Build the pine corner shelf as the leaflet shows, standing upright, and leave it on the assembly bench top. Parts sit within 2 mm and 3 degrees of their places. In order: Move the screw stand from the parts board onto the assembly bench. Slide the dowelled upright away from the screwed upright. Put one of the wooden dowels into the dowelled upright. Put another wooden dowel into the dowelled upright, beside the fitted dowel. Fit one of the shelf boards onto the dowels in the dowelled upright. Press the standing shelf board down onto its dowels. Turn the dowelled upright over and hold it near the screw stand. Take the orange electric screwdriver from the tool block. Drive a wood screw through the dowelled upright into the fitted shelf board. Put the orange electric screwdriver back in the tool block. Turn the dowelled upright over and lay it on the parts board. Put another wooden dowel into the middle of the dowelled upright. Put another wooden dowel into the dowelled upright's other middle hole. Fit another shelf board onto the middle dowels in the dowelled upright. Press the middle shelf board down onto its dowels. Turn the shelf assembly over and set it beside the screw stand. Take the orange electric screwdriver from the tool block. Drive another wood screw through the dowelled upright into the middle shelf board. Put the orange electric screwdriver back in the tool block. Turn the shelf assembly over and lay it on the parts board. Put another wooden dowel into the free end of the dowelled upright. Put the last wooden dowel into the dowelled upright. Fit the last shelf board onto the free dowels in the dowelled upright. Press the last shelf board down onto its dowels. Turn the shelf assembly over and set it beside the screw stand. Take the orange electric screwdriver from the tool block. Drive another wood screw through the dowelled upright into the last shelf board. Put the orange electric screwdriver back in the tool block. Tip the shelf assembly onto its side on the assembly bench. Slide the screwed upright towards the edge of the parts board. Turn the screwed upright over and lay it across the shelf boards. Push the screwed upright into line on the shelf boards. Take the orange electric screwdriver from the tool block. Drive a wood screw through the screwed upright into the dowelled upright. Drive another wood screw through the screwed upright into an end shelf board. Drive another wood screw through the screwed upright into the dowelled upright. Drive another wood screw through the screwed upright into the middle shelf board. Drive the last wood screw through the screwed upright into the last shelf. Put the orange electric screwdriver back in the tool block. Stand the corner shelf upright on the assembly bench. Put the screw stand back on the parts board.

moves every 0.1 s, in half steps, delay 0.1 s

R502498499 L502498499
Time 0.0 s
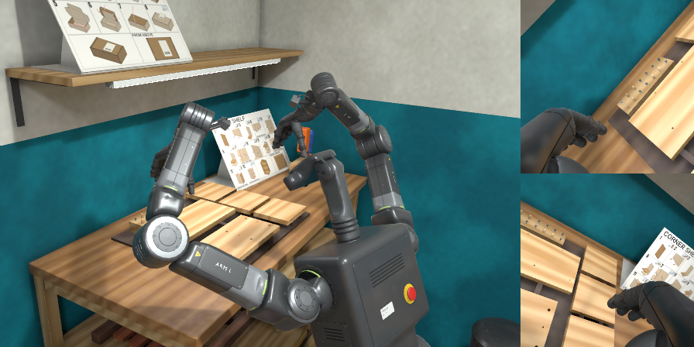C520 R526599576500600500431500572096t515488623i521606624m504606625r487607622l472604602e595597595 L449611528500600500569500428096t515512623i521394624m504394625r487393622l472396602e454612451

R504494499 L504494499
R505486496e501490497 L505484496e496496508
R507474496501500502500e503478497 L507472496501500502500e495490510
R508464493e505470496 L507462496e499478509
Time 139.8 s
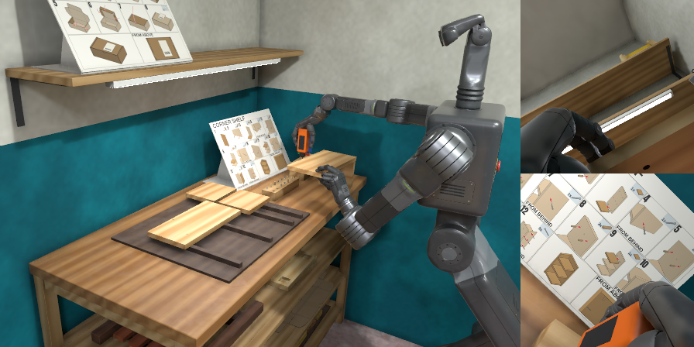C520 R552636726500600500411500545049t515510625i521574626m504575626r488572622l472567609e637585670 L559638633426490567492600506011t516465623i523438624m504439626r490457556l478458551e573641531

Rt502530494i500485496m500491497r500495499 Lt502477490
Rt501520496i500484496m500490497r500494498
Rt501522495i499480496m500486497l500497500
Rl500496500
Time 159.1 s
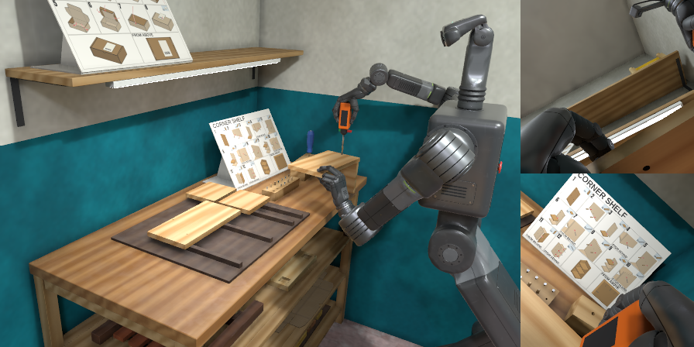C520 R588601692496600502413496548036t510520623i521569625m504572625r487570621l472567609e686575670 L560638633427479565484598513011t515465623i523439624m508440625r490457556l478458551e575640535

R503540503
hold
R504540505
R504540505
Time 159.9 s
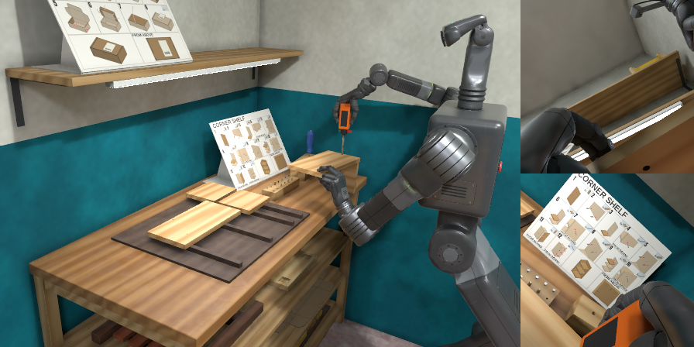C520 R588601692496600502413496548036t510519623i521569625m504572625r487570621l472567609e686575670 L560638633427479565484598513011t515465623i523439624m508440625r490457556l478458551e575640535

hold
R504540505
hold
hold
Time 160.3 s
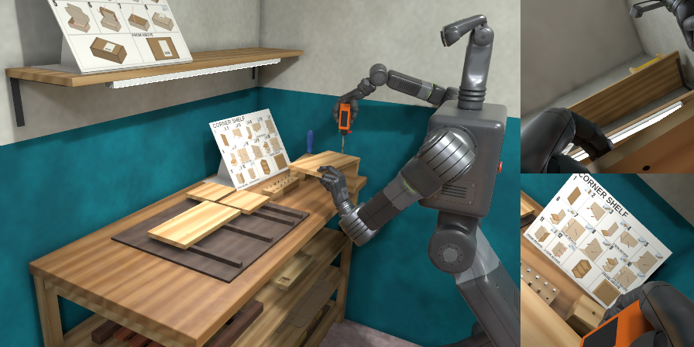C520 R588601692496600502412496548036t509519623i521569625m504572625r487570621l472567609e686575670 L560638633427479565484598513011t515465623i523439624m508440625r490457556l478458551e575640535

hold
R504540505
hold
hold
R504512505 Lt502476490i500502500m497519489
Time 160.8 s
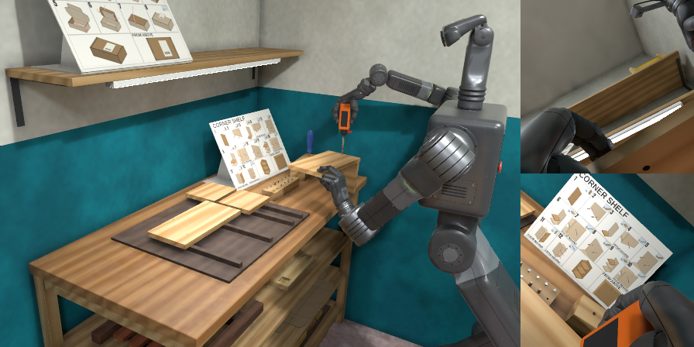C520 R588601692496600501412496548036t507519623i521569625m505572625r487570621l472567609e686575670 L560638633427479565484598513011t515465623i523439624m508440625r490457556l478458551e575640535

R502484506
R494446508
R483416512t504525494r501497499
R460426531502500499500
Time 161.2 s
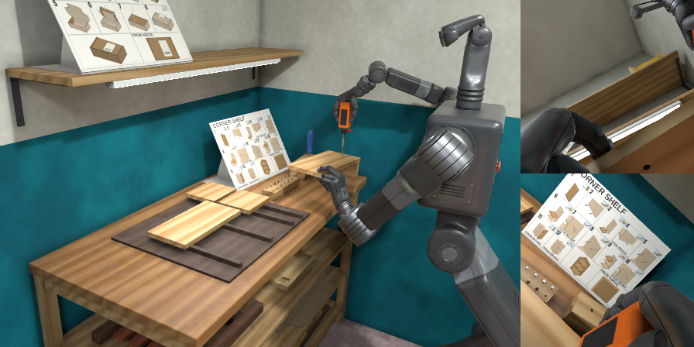C520 R588597694498600500413498549036t513520623i521570626m504572626r487569621l472567609e684574671 L560638634427480565484598513011t516465623i523439624m510440625r490457556l478458551e575640535

R438458553t500526493i500484495
R424492568501498497500
R422512573t500525493m501490497e413488506
R425528572
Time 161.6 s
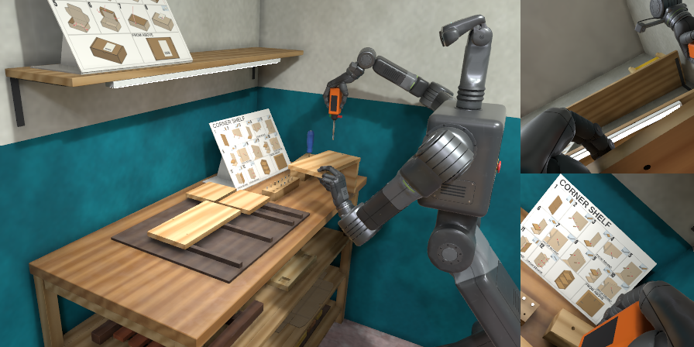C520 R577588704499600501413499549036t512520623i521570625m504572626r487569621l472567609e667571674 L560638633427480565484598513011t516465623i523439625m510440625r490457556l478458551e575640535

R429536571500498500500t500525494i499484496 Lt502476490i500501499m495520488
R434550565
R438558559502498499500
R451566548 Lm499519490
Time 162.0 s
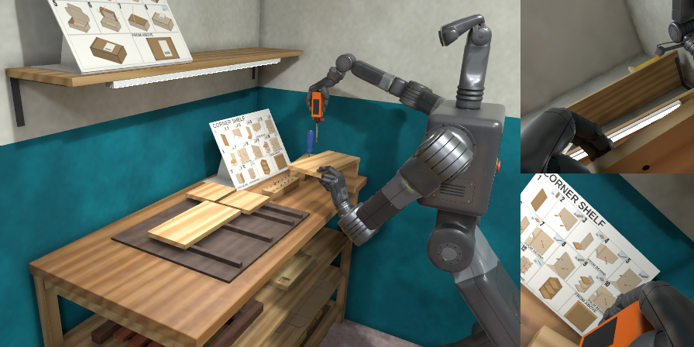C520 R561596719500600499412501548036t511520623i522570625m505572626r487570621l472567609e648571673 L559638633427480565484598513011t515465623i523439624m506440625r490457556l478458551e575640535

R466570535t500525494
R483564518 Lt505476490m501517491
R496550506 Lt507476490i500501500m505515492
R502526499
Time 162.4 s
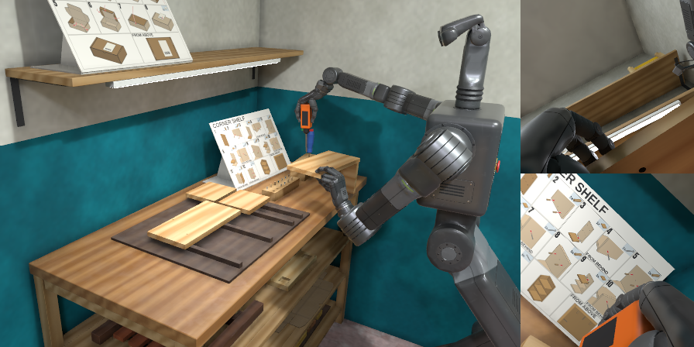C520 R553611728501600500412501547036t509520623i521570626m505572626r487570621l472567609e634575669 L559639633427480566484598513011t512466623i523439624m500440625r490457556l478458551e575640534

Li500502500m502518491
hold
Rt500525494i499485496
R501496496
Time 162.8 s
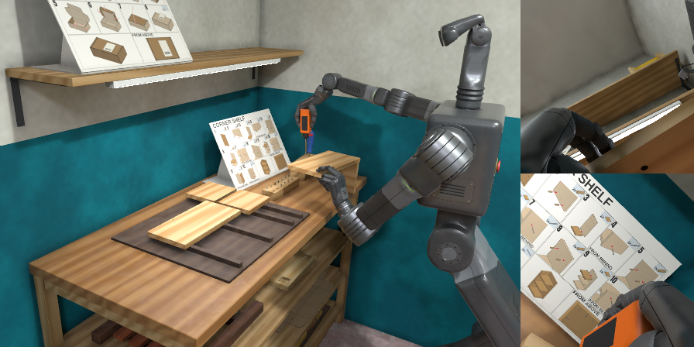C520 R553615728501600500412500547036t509520623i521570626m505572626r487570621l472567609e635577669 L559638633427480565484598513011t514465623i524438625m504440625r490457556l478458551e575640534

R499504490501506504500
R497512484501514508500
R498516482499516509500
R499518484498512507500e523512505
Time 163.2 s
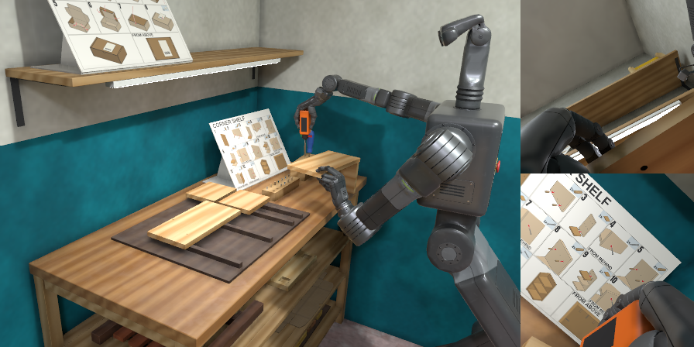C520 R552617727498600501414498551036t508520623i521570626m505572626r487571621l472567609e638579670 L559638633427480565484598513011t514465623i524438625m504440625r490457556l478458551e575640535

R499518490499506504500e513508502
R500518494e504506501
R501508496
hold
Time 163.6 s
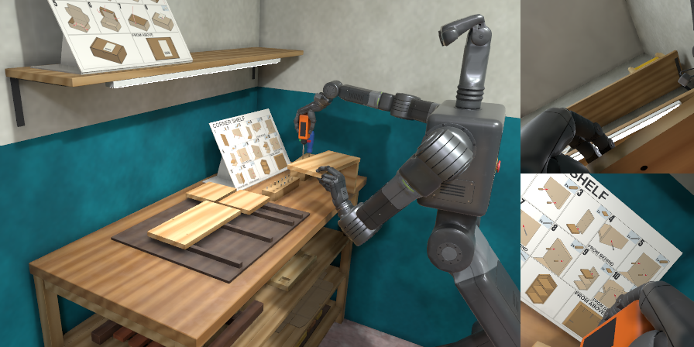C520 R552622725494600500417495556036t508520623i521570626m505572626r487571621l472567609e641581671 L559638633427480565484598513011t514465623i524438625m503440625r490457556l478458551e575640535

hold
Li499503499m502519490
hold
R503494497
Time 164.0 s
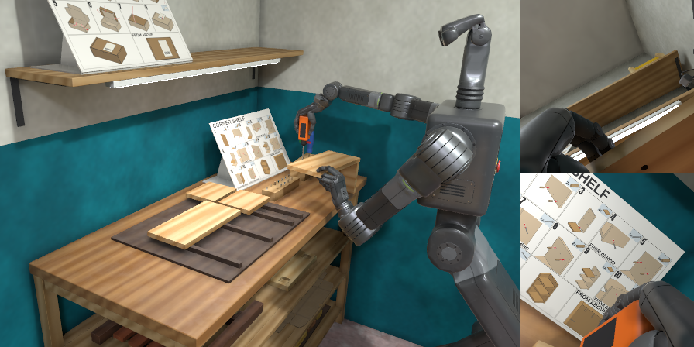C520 R552622725494600500417495556036t508520623i521570626m505572626r487571621l472567609e641581671 L559638633427480565484598513011t516465623i524438624m509440625r490457556l478458551e575640535

Lm494520489
hold
hold
R503514497
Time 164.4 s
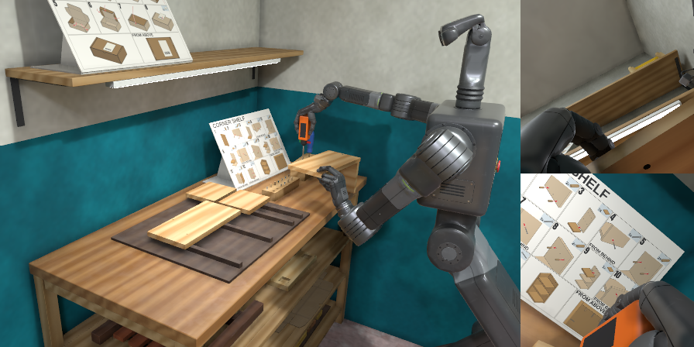C520 R552622725494600500417495556036t508520623i521570626m505572626r487571621l472567609e642581671 L559638633427480565484598513011t517465623i523439624m508440625r490457556l478458551e575640535

R503534497 Lm497519489
R501546497
R501544497t500525494r501497500
R502538495
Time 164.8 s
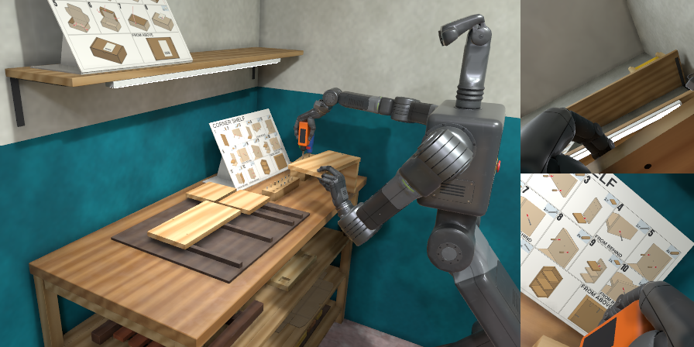C520 R552630725494600500417495556036t508520623i521570626m505572626r487571621l472567609e642584671 L559638633427480565484598513011t518465623i524439624m511440625r490457556l478458551e575640535

R503528497
R501512497
hold
hold
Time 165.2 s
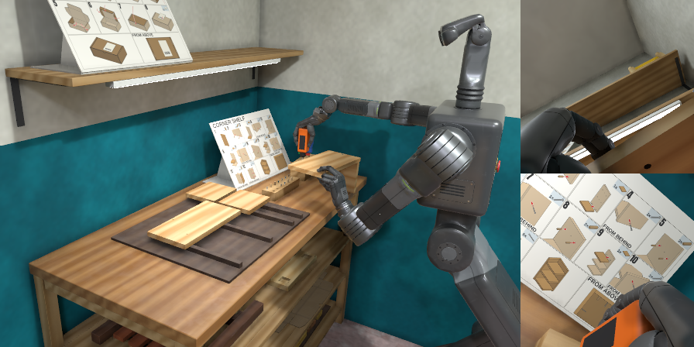C520 R552636725494600500417495556036t508520623i521570626m505573626r487571622l472567609e642587671 L559638633427480565484598513011t517465623i523439624m510440625r490457556l478458551e575640535

R503494497
R503496497t500519496i500489497m500492498
Rt500506499i500496499m500497499r500499500 Li500501500m495520489
Rt500499500i500501500m500501500r500501500l500501500
Rt500499500m500501500r500502500l500502500
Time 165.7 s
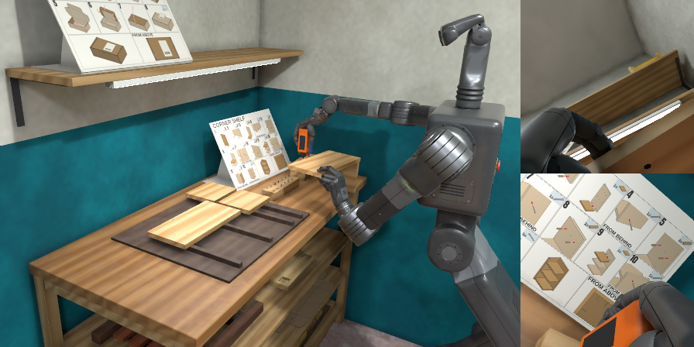C520 R552636725494600500417495556037t508520623i522570626m505573626r487571622l472567609e642587671 L559638633427480565484598513011t517465623i523439624m509440625r490457556l478458551e575640535

Rt499498500i500501500m500502500r500502500l500503500 Li500502499m500518490
Rt499498500i500502500m500502500r500503500l500503500
Rt501495500i500507500m500505500r500506500l500507500
Rt504490500i499514499m500509499r500511500l501514500 Lt502477490m496520489
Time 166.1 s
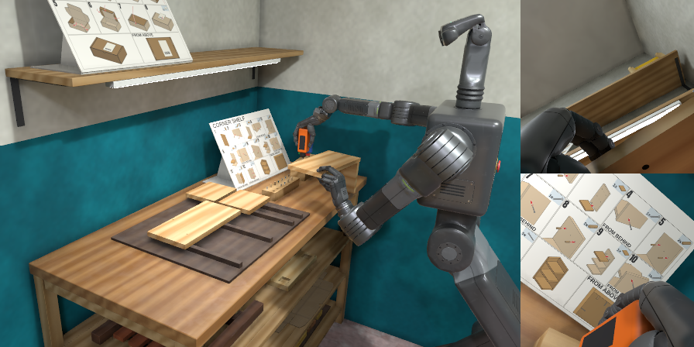C520 R552636725494600500417495556042t508517623i522573626m505576626r487574622l472569609e642587671 L559638633427480565484598513011t516465623i524438624m509440625r490457556l478458551e575640535

Rt505490501i499513499m499510499r500512499l500517500
Rt505494501i499508500
Ri500502500 Lm499519490
Rt502500500r500501500l500502500
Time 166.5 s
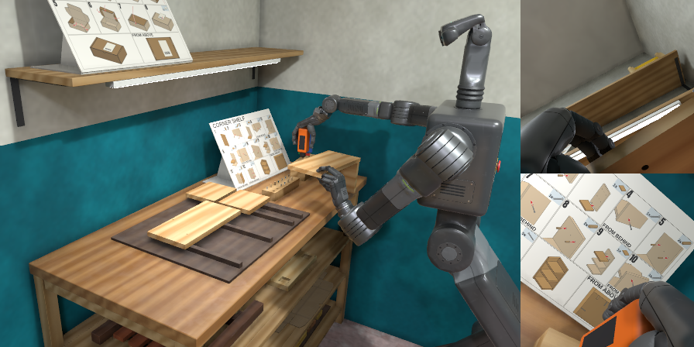C520 R552636725494600500417495556064t513507624i521587625m504586625r487586621l472587609e642587671 L560639633427480566484598513011t515465623i524438624m505440625r490457556l478458551e575640535

hold
Rt501500500
R501496497
R501494497
hold
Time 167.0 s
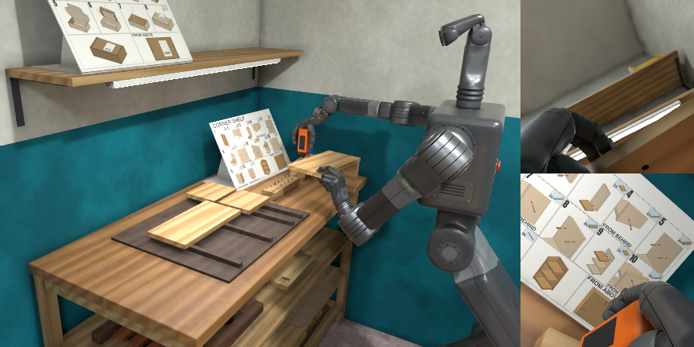C520 R552636725495600500417495556064t515507624i521587625m504587625r487587621l472589609e642587671 L559638633427480565484598513011t515465623i524438624m506440625r490457556l478458551e575640535

hold
R501494496
R501482496
R501468497
R501452497
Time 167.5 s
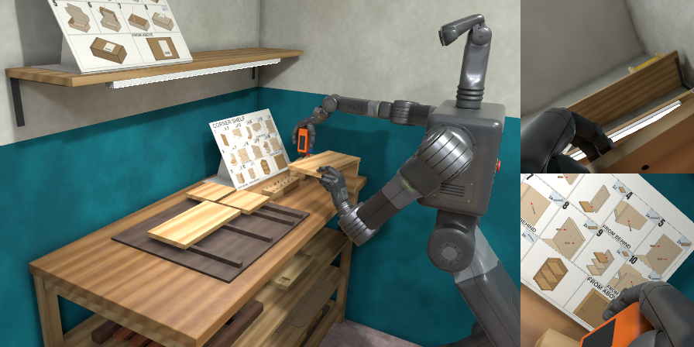C520 R552634725495600500417495556064t515507624i521587625m504587625r487587621l472589609e641586671 L559638633427480565484598513011t515465623i524438624m506440625r490457556l478458551e575640535

R501438496
R501426496
R501420496e496462501
R501426496
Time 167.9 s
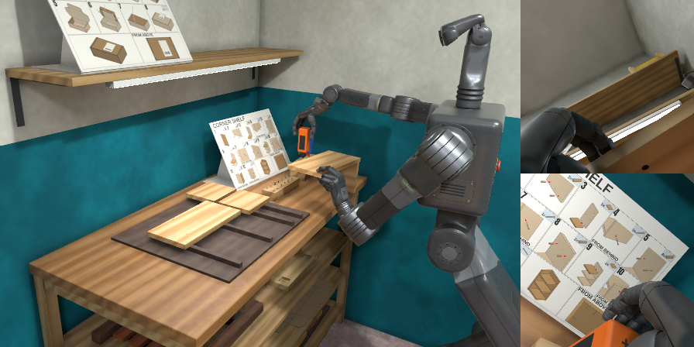C520 R552623725494600500417495556064t515507624i521587625m504587625r487587621l472589609e641582671 L559638633427480565484598513011t515465623i524438624m506440625r490457556l478458551e575640535

R502438495
R501462496
R501484497
hold
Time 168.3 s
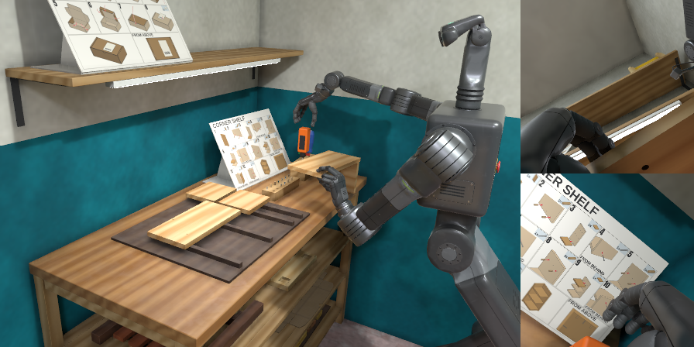C520 R552611725494600500417495556064t515507624i521587625m504587625r487587621l472589609e641576671 L559638633427480565484598513011t515465623i524438624m506440625r490457556l478458551e575640535

hold
Ri500501500
Rt500495501i501506501m500503500r500493499l501498500
Rt500489501i502512501m501509501r500476491l503481501
Rt500484499i502513500m502516500r502458469l506460489
Rt500486498i502513498m502516500r503461455l506454465
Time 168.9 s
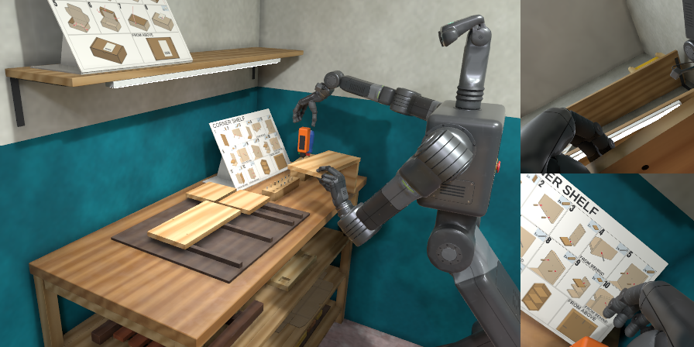C520 R552611725495600500417495556074t515502625i522593626m504590626r487578619l473584610e641576671 L559638633427480565484598513011t515465623i524438624m506440625r490457556l478458551e575640535

Rr502479456l503471454
Rr501494474l501490465
hold
Rl501500497
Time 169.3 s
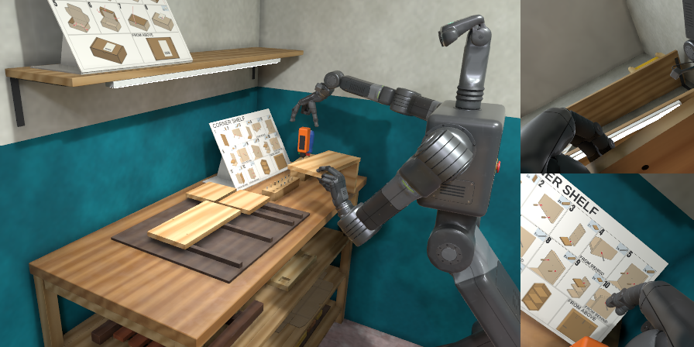C520 R552611725495600500417495556096t515489623i524606624m506606626r490540569l478539566e641576671 L559638633427480565484598513011t515465623i524438624m506440625r490457556l478458551e575640535

R502482495t500509501i500492501m500495499r500500499l501501496
R505460490503502501500t500515501i500486501m500489499
R516452473506504504500t500515501i500486501m500489500
R531468449507506508500t500512500i500489500m500487500l500500499
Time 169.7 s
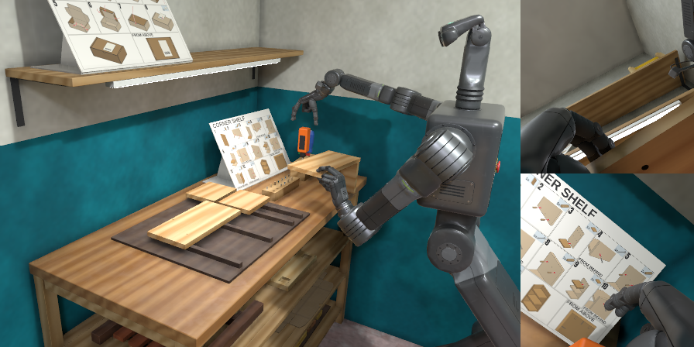C520 R552608725494600501418495556088t515496624i524598626m506601625r490540566l479539561e641575671 L559638633427480565484598513011t515465623i524438624m506440625r490457556l478458551e575640535

R544486432510510509500t500512500i500488500m500488500
R552494417510512511500t500514500i500489500m500488500
R556498405513512513500t500513500i500489500m500488500
R559502401513512513500t500504500i500495500m500488500
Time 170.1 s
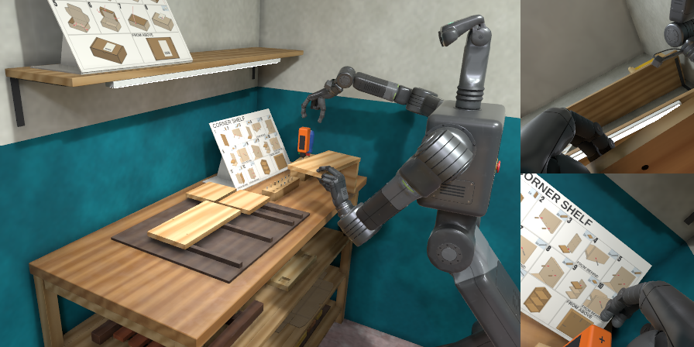C520 R560604713488599508422485561056t515512624i524582626m506585625r490540566l478539560e660576674 L560638633427480565484598513011t515465623i524438624m506440625r490457556l478458551e575640535

R559502401513512514500t500502500i500495500m500495500
R560506403514512516500t500502500i500496500m500496500
R559514408517510519500t501513498i499492499m500495499r500501499l500500499
R556524422521506524500t500501500i500498500m500498500r500501500l501500500
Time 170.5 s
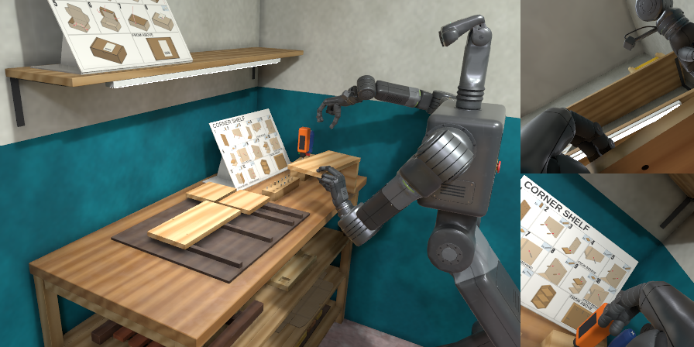C520 R573604693478595520431470566042t515518625i524575626m506576625r490540566l478539560e678578672 L559638633427480565484598513011t515465623i524438624m506440625r490457556l478458551e575640535

R549530439522502526500t501508498i500495499m500495499r500500499l501500499
R541536452522498528500t500495501i501502501m500501501r500500501l501500500
R535538460522496528500i500502500
R531538466524496528500
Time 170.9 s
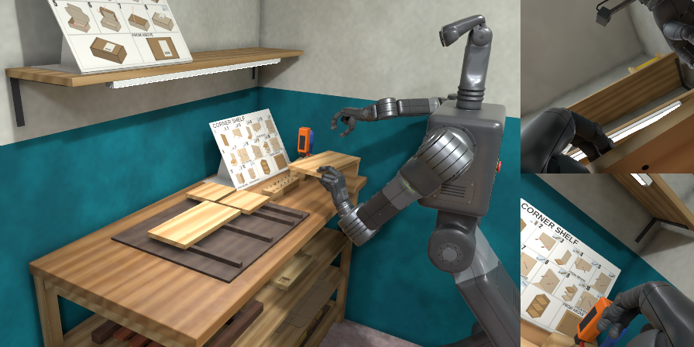C520 R583610681461585536440447560030t515525623i524570625m506571625r490540566l479539559e693578668 L560638633427480565484598513011t515465623i524438624m506440625r490457556l478458551e575640535

R529538469524496528500 Lt504477491i499503499
R530538471524494528500
R530536471524494528500
R530538471524496528500
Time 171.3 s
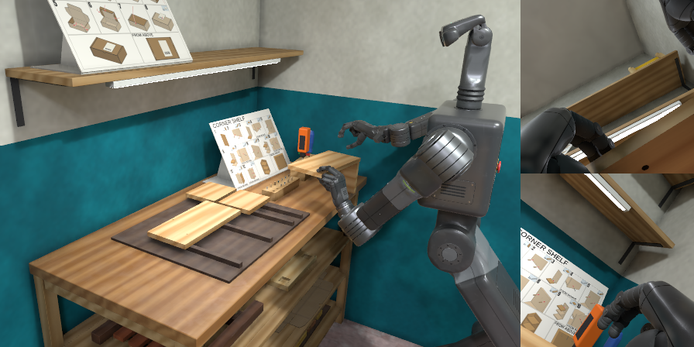C520 R589618675445568548451427548037t515521625i523573625m506573626r490540566l479539559e698579666 L560638633427480565484598513011t515465623i523438624m506440625r490457556l478458551e575640535

R528538469523496530500
R528538469523494530500
R528538471524494528500e465538510
R528538471524494528500
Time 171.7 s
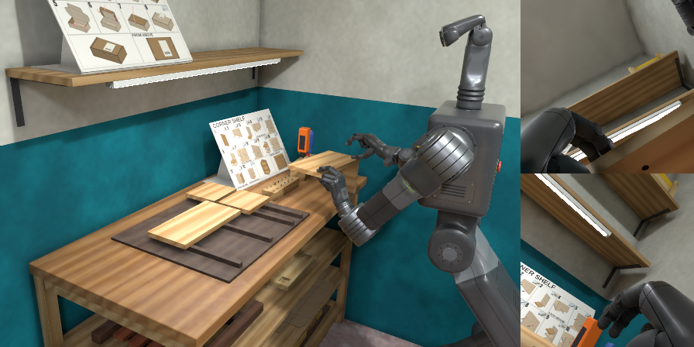C520 R595626669431546555467411533037t515520625i523573625m506573626r490540566l479539559e694585667 L560638633427480565484598513011t515465623i523438624m506440625r490457556l478458551e575640535

R526536472525494530500
R528542471524496528500
R524540473524496528500
R514536480524496526500
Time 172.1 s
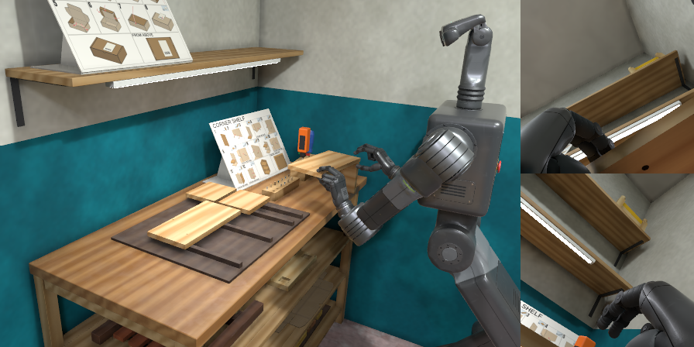C520 R601634663422521558485402516037t515520625i523573625m506573626r490540566l479539559e686595668 L560638633427480565484598513011t515465623i523438624m506440625r490457556l478458551e575640535

R501532491520496523500e471558489
R482518508512498515500e486538490
R469506519e496520493
R474496517e501504497
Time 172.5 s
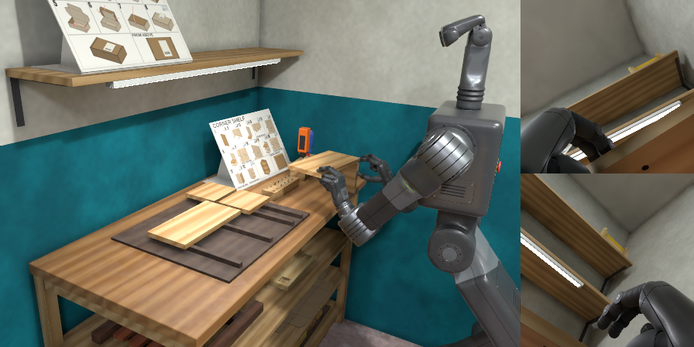C520 R602640662418500557501400502037t515520625i523573625m506573626r490540566l479539559e680607666 L560638633427480565484598513011t515465623i523438624m506440625r490457556l478458551e575640535

hold
hold
hold
hold
hold
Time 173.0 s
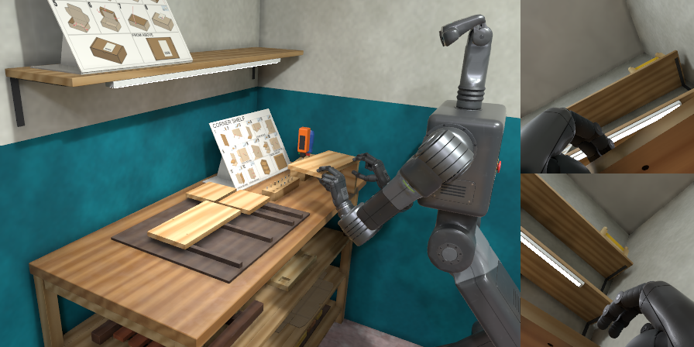C520 R599640664418500558502400502037t515520625i523573625m506573626r490540566l479539559e680607666 L560638633427480565484598513011t515465623i523438624m506440625r490457556l478458551e575640535

R497500499
hold
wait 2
R486498507 L499496498496500493500
R474496517e503506497 L499494498491500486500
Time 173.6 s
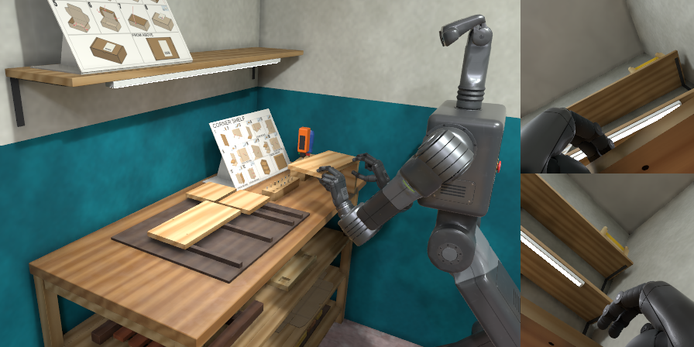C520 R598640664418500558502400502037t515520625i523573625m506573626r490540566l479539559e679608666 L560638633427480565484598513011t515465623i523438624m506440625r490457556l478458551e575640535

R467496522 L499494496488500485500
R469498521 L501494497488502485500
R470496519 L501496497491502486500
R475496515502500499500 L499496498492500490500t504475490i500501500m499517491
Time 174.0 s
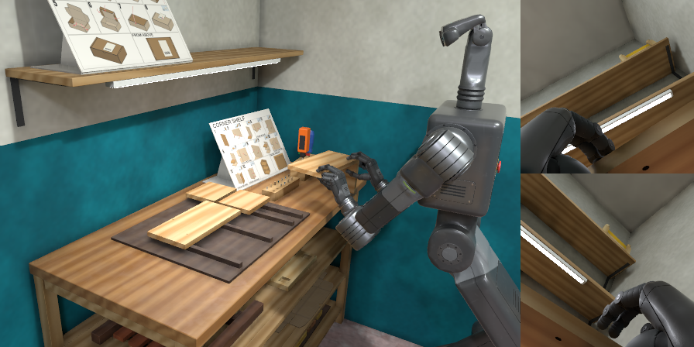C520 R592640669418500558502400502037t515520625i523573625m506573626r490540566l479539559e678609665 L560638633426492567494600505011t515466623i523439624m506441625r490457556l478458551e573641530

R486496507 L499496498496500493500
hold
Lt505474489m501516492
R501498497
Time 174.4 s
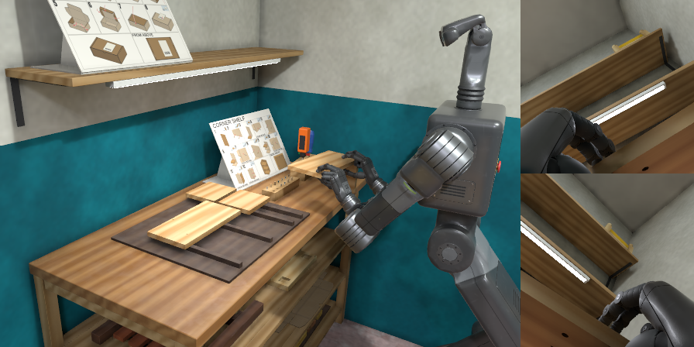C520 R589639671418499557502400501037t515520625i523573625m506573626r490540566l479539559e677609666 L560638633426499567499600501011t514466624i523440624m504441624r490457556l478458551e572642528

hold
Lm497517492
Rt500503500i500499500m500498500 Lt503471487i500502499m496519490
Rt500506500i500496500m500494500 Lt505457474i498510496m495526484r500500501l500500501
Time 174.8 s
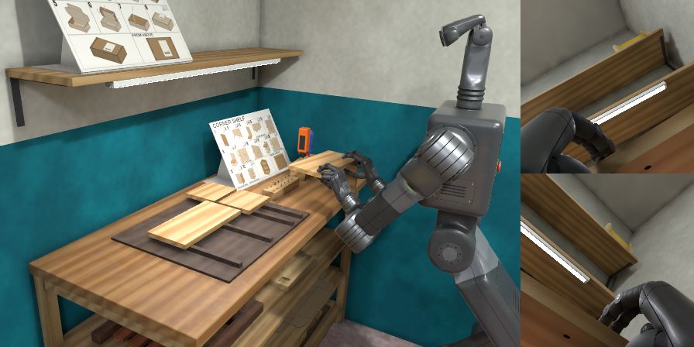C520 R589639671418499558502400501037t515520625i523573625m506573626r490540566l479539559e677609666 L560638633426498567499600501011t517467624i523440624m510441624r490457556l478458551e572642528

Rt500506500 Lt507451466i498515494m496529481
Rt500506500i500495500m500494500 Lt510450465i498516494m500529482
Rt500505500i500495500m500494500 Lm499530481r500500499
Rt500505500m500494500 Ll500500499
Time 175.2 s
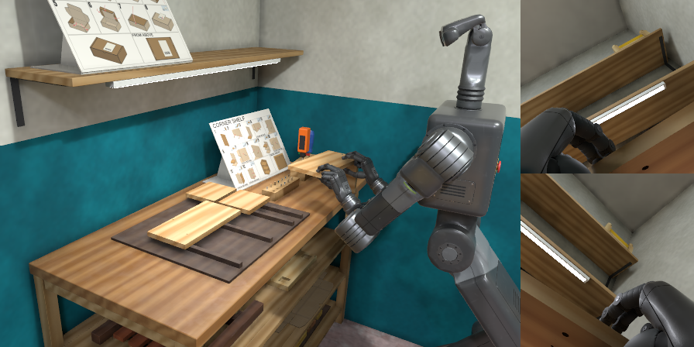C520 R589639671418499558502400501026t515527625i523569625m506567626r490540566l479539559e677609666 L560638633426499567499600501009t515465623i524441624m506441624r490457557l478458551e572642528

Rt500505500i500495500m500494500 L499498498m498531481
Rt500505500i500495500m500494500
Rt500505500i500495500m500499499
Rt499505500i500495500
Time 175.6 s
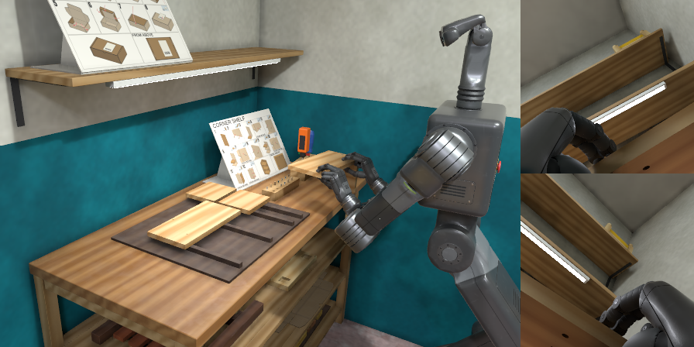C520 R589639671418499558502400501015t516532625i524563625m506562626r490540566l479539559e677609666 L560638633426498567499600501009t515465623i525441624m506441624r490457556l478458551e572642528

Rt500506498i500498499m500495498
Rt503527488i498487495m499483493r500500498l500500499
Rt506544473i496477489m499474486r500500497l500500497
Rt509551464i495472486m498471482
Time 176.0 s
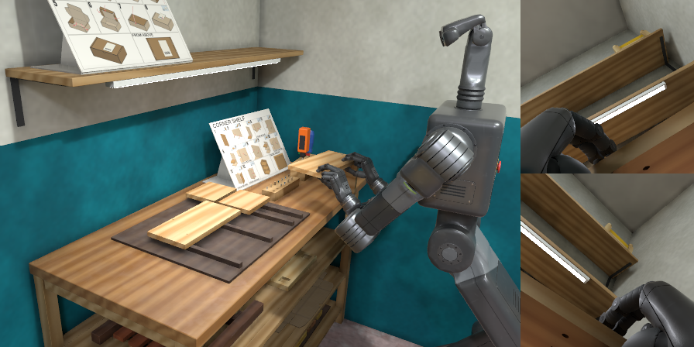C520 R589639671418499558502400501010t515535624i524561625m505561626r490540566l479539559e677609666 L560638633426498567499600501009t515465623i525441624m506441625r490457556l478458550e572642528

Rm499471482r500500497
Rr500500497l501501498
Rl501501498
Rr500500497l501501498
Rl500500498
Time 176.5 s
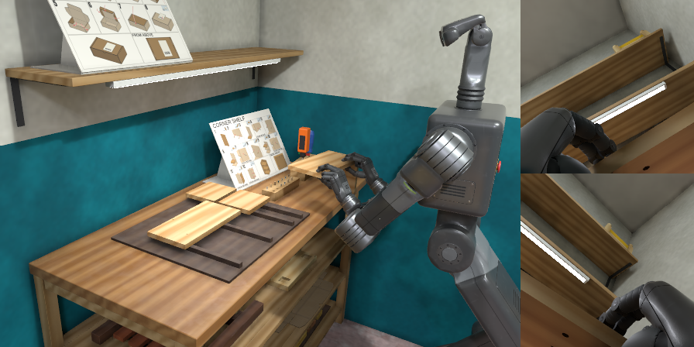C520 R589639671418499558502400501009t516536624i524560625m506560625r490540561l479540555e677609666 L560638633426498567499600501009t515465623i525441624m506441625r490457556l478458550e572642528

R499496498r500501497l500500498 L499496498
R499478498 L497478499499500498500
R497454499499500498500r500501498l500501498 L497454499
R484434510495496491500 L489438506494496489500
R466426524489492480500r500501498 L477436514489492480500e486484513
